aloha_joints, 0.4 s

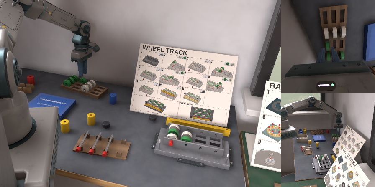R joints -7 74 -50 68 56 62 78, 672 -197 77, 0 0 -100, -82 57 0, 20. Torso joints 599. Base. Camera -526 -218 648, 85 -20 -50, -19 -98 7
[-0.117, 1.294, -0.869, 1.193, 0.985, 1.075, 1.353, 0.18, 0.599, 0.000, 0.000, 0.000]

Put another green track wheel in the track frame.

[-0.116, 1.295, -0.866, 1.190, 0.988, 1.070, 1.353, 0.18, 0.599, 0.000, 0.000, 0.000]
